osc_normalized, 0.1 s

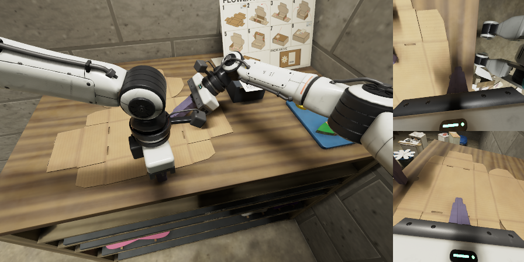R 551 62 839, -15 76 -63, 98 21 2, 0. L 354 73 842, -1 5 -100, -96 -29 0, 0. Base. Head -3 50. Camera 144 -4 1264, 64 -3 -76, -5 -100 0

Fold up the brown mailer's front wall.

[0.000, 0.000, 0.000, 0.000, 0.000, 0.000, 1.00, 0.013, 0.001, -0.018, 0.000, 0.000, 0.000, 1.00, 0.000, 0.000, 0.000, 0.000, 0.000]
